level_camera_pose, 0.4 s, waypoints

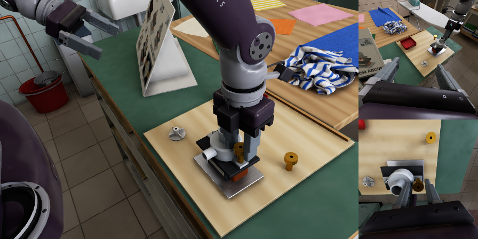R 68 389 352, -1 100 0, 64 0 -77, 35. L -214 246 604, 82 56 -14, -23 8 -97, 94. Base. Camera 1393, -9 65 76, 99 14 0
R517597338499600500564500423035 L447561401582556486477508403094 B500500500

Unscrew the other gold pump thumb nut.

R517597338499600500568500426000
